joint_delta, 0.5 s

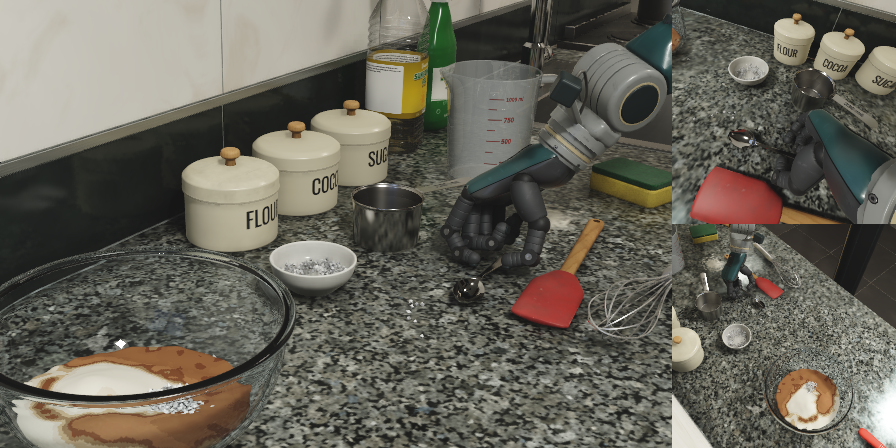R joints 81 103 -112 104 68 -26 69, 402 -500 2, 20 40 -89, 71 -69 -15, 12, tips 17 28 107, 18 66 108, 6 44 74, -10 40 65, -21 39 59. Torso joints 747. Camera 747 263 391, -21 -90 -38, -98 22 2

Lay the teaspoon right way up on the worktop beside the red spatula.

R508543594577469366512501t500500501i500500500m500500500r500500500l500500500
